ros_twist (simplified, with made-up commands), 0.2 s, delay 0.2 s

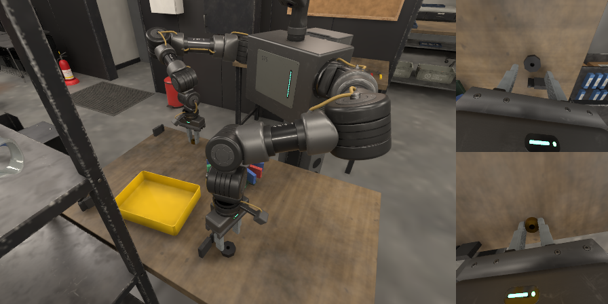R 395 -213 15, 0 0 -100, 48 -88 0, 25. L 564 331 73, 0 0 -100, 96 27 0, 55. Base. Camera 768 651 641, -43 -67 -60, -83 55 -1

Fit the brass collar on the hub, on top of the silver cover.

right_twist: {linear: {x: -0.001, y: 0.000, z: 0.100}, angular: {x: 0.00, y: 0.00, z: 0.00}}
right_gripper: {position: 0.000}
left_twist: {linear: {x: 0.000, y: 0.000, z: 0.000}, angular: {x: 0.00, y: 0.00, z: 0.00}}
left_gripper: {position: 0.055}
cmd_vel: {linear: {x: 0.000, y: 0.000}, angular: {z: 0.00}}
